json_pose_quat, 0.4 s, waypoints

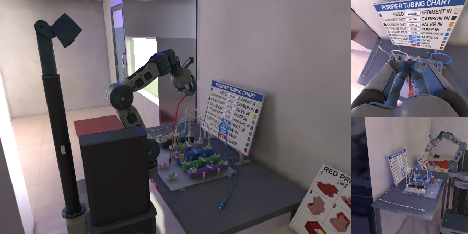R 179 -470 437, 34 -64 -69, -69 33 -64, 4, tips 0 -9 159, 10 0 160, 0 14 158, -13 0 158. Base. Camera -980 126 728, 87 -38 -32, -40 -91 -2
{"arm": {"position": [0.179, -0.470, 0.437], "rotation": [0.002, -0.425, 0.815, -0.393], "gripper": 0.004, "thumb": [0.000, -0.009, 0.159], "index": [0.010, 0.000, 0.160], "middle": [0.000, 0.014, 0.158], "ring": [-0.013, 0.000, 0.158]}, "base": [0.000, 0.000, 0.000]}

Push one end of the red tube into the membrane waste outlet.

{"arm": {"position": [0.181, -0.470, 0.437], "rotation": [0.002, -0.426, 0.815, -0.392], "gripper": 0.000, "thumb": [0.000, 0.000, 0.154], "index": [-0.004, 0.000, 0.153], "middle": [0.000, 0.004, 0.153], "ring": [-0.004, 0.000, 0.153]}, "base": [-0.009, 0.000, 0.000]}
